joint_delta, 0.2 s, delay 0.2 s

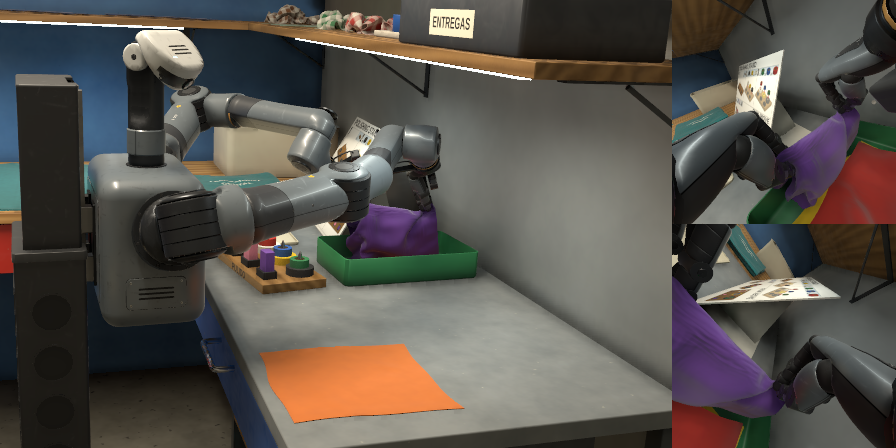R joints 98 6 -65 44 88 -46 -25, 704 237 132, 37 11 -92, 22 95 20, 0, tips 14 42 121, 23 46 123, 6 54 122, -14 43 56. L joints 97 87 -80 123 -122 93 -56, 542 250 120, 43 -2 -90, -45 -87 -19, 0, tips 17 -36 123, 24 -50 125, 6 -45 123, -14 -43 56. Torso joints 458. Base. Camera -149 -1466 549, 34 91 -24, 94 -34 5

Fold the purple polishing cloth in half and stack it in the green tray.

R504533501552490487533501t507524488i499485493m500492496r500499500 L542505491506529517495500t504467484i499519491m500511493r500501501 B500500500
